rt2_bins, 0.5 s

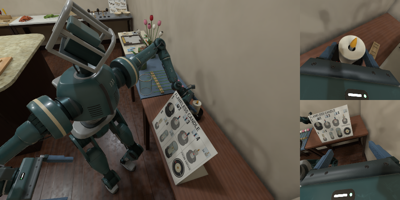R 288 -298 335, 56 68 -47, 78 -63 2, 110. L 438 495 98, 82 9 -57, 11 -99 -1, 80. Base. Camera 591 -271 817, -44 59 -68, 80 60 1

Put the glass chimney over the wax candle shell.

0 128 128 128 128 128 128 0 89 129 155 126 151 118 70 128 128 128
